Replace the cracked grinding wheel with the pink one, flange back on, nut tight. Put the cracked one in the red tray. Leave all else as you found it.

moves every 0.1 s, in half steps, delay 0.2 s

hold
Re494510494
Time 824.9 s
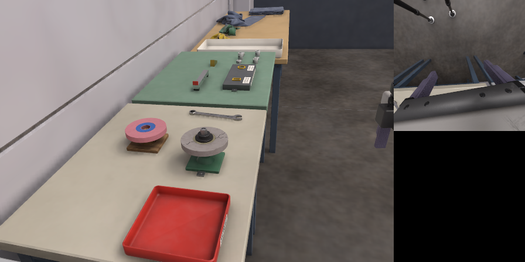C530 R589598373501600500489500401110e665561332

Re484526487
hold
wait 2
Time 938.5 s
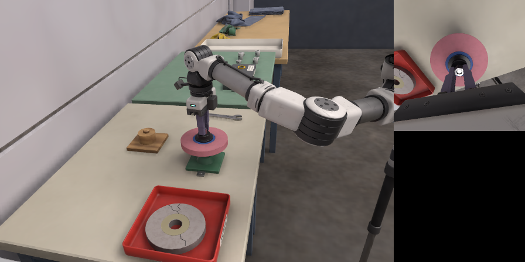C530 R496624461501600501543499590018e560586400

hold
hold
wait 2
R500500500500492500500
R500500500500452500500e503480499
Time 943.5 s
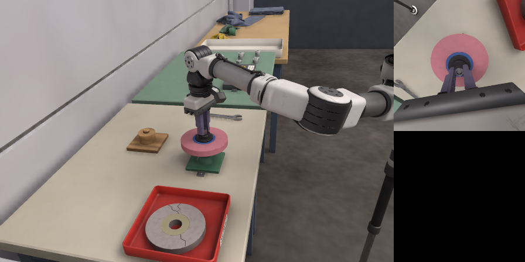C530 R496624461500600501431501428018e562580400

R499500497502616501500e498508499
R499500497499616502500
R499500497501616503500e498508499
R499500497502616501500
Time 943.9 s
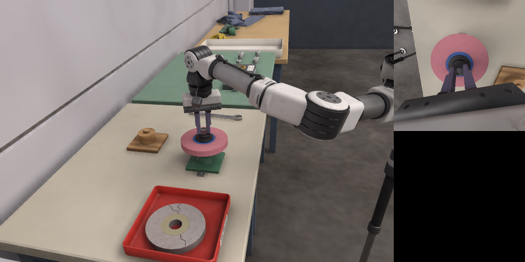C530 R496624461501600501400501501018e561583400

R499500497502618501500e498508499
R499500497501618503500
R499500497501610503500e502502497
R499500497499572502500
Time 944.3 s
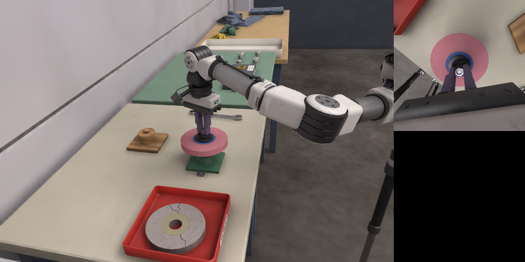C530 R496624461501600501432500573018e561585400

R499500497500532500500
R501500498
hold
hold
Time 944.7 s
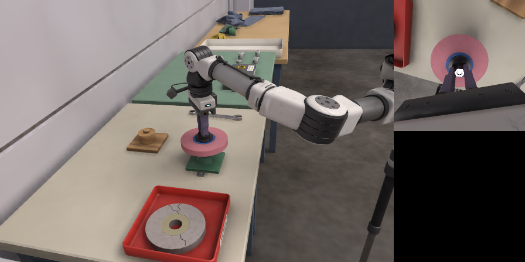C530 R496624461500600501467499594019e561585400

R501500498500502500520
hold
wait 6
R502500501500500500500
hold
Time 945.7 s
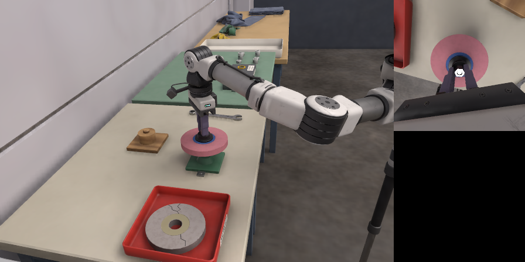C530 R496624460500600501468499595036e561585400

hold
hold
R502488501500496500500e501480503
R501476506500486500500e504462505
